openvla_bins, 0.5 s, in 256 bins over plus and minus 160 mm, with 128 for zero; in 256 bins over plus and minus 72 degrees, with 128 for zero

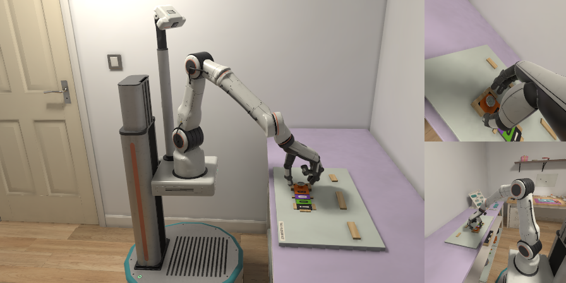R 358 155 1477, 4 93 36, 98 -11 19, 66, tips 21 22 177, 34 111 178, 9 108 178, -14 57 94, -30 55 85. Base. Camera 770, -3 -93 -37

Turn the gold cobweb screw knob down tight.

128 128 129 127 114 123 97 128 130 128 128 125 128 128 125 127 128 128 127 128 128 127 128 128 128
